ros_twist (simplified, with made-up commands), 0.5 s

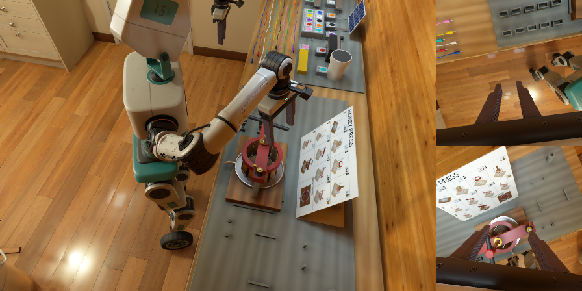R 430 -310 427, 18 -8 -98, -81 -58 -10, 90. L 360 361 317, 1 1 -100, -43 -90 -1, 34. Base. Camera 131 -867 1178, 10 58 -81, 99 -17 0

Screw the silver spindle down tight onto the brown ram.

right_twist: {linear: {x: 0.009, y: -0.214, z: -0.061}, angular: {x: -0.25, y: -0.46, z: 0.02}}
right_gripper: {position: 0.090}
left_twist: {linear: {x: 0.000, y: 0.000, z: 0.000}, angular: {x: 0.00, y: 0.00, z: 0.00}}
left_gripper: {position: 0.034}
cmd_vel: {linear: {x: 0.000, y: 0.000}, angular: {z: 0.000}}
